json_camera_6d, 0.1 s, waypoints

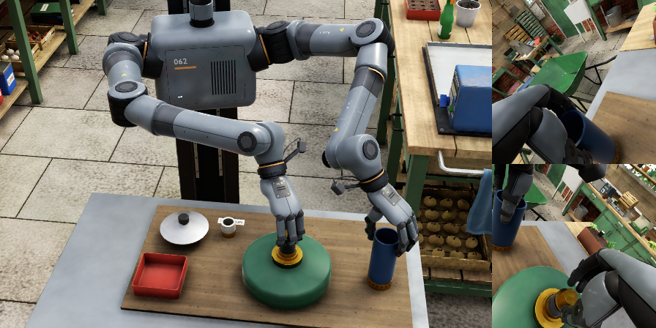R 95 153 1416, 1 80 60, 34 57 -75, 31, tips 17 23 123, 26 70 125, 6 71 125, -15 70 121. L 317 175 1409, 1 79 61, -78 -37 50, 55, tips 18 -9 124, 27 -81 125, 6 -81 125, -15 -73 121. Base. Camera 1143, -1 -79 -61
{"right": {"position": [0.095, 0.153, 1.416], "rotation": [0.941, -0.209, 0.267, 0.339, 0.566, -0.752], "gripper": 0.031, "thumb": [0.017, 0.023, 0.123], "index": [0.026, 0.070, 0.125], "middle": [0.006, 0.071, 0.125], "ring": [-0.015, 0.070, 0.121]}, "left": {"position": [0.317, 0.175, 1.409], "rotation": [-0.621, 0.481, -0.619, -0.784, -0.373, 0.497], "gripper": 0.055, "thumb": [0.018, -0.009, 0.124], "index": [0.027, -0.081, 0.125], "middle": [0.006, -0.081, 0.125], "ring": [-0.015, -0.073, 0.121]}, "base": [0.000, 0.000, 0.000]}

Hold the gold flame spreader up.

{"right": {"position": [0.095, 0.156, 1.419], "rotation": [0.941, -0.210, 0.267, 0.340, 0.565, -0.752], "gripper": 0.012, "thumb": [0.017, 0.032, 0.123], "index": [0.025, 0.060, 0.125], "middle": [0.006, 0.059, 0.125], "ring": [-0.014, 0.061, 0.121]}, "left": {"position": [0.316, 0.176, 1.409], "rotation": [-0.619, 0.482, -0.621, -0.786, -0.376, 0.491], "gripper": 0.057, "thumb": [0.018, -0.009, 0.124], "index": [0.027, -0.083, 0.125], "middle": [0.006, -0.083, 0.125], "ring": [-0.015, -0.075, 0.121]}, "base": [0.000, 0.000, 0.000]}
